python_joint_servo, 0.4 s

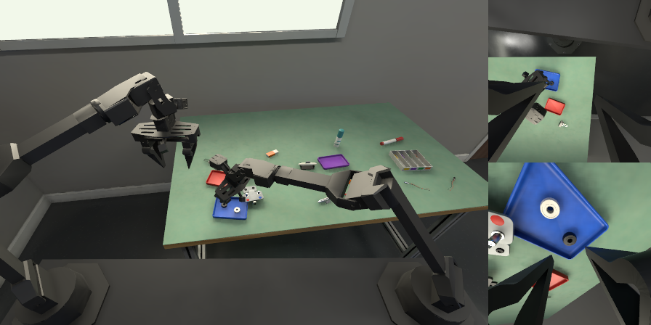R joints 58 46 60 2 51 6, 393 61 60, 20 35 -92, -78 62 7, 42. L joints 49 5 73 4 101 42, 300 171 315, -4 -6 -100, 13 99 -7, 66. Camera -124 0 712, 73 0 -68, 0 -100 0
right.servo_j([1.004, 0.800, 1.040, 0.027, 0.892, 0.107])
right.gripper.move(0.042)
left.servo_j([0.856, 0.086, 1.267, 0.074, 1.765, 0.735])
left.gripper.move(0.066)

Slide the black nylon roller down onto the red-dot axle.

right.servo_j([1.004, 0.803, 1.042, 0.026, 0.892, 0.107])
